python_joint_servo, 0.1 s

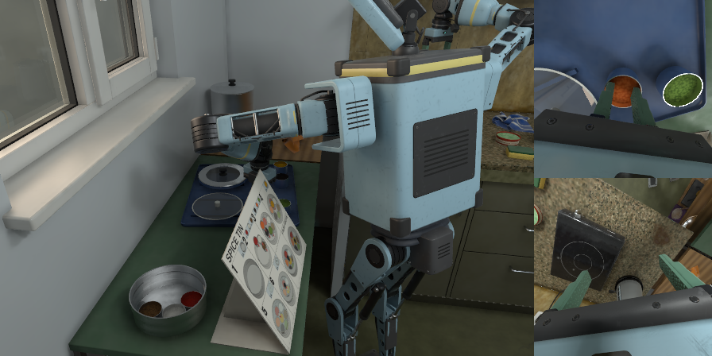R joints 13 117 11 98 119 -96 12, 354 -507 455, 0 0 -100, 0 100 0, 110. L joints 85 61 -107 118 -114 66 -3, 344 296 51, -1 0 -100, -91 -41 0, 28. Torso joints 496. Base. Camera -797 912 832, 77 -43 -48, -49 -87 0
right.servo_j([0.229, 2.042, 0.192, 1.712, 2.068, -1.681, 0.217])
right.gripper.move(0.110)
left.servo_j([1.488, 1.068, -1.871, 2.057, -1.992, 1.160, -0.047])
left.gripper.move(0.028)
torso.move(0.496)
base.move(0.000, 0.000, 0.000)

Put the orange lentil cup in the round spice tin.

left.servo_j([1.489, 1.070, -1.872, 2.060, -1.992, 1.161, -0.056])
left.gripper.move(0.045)
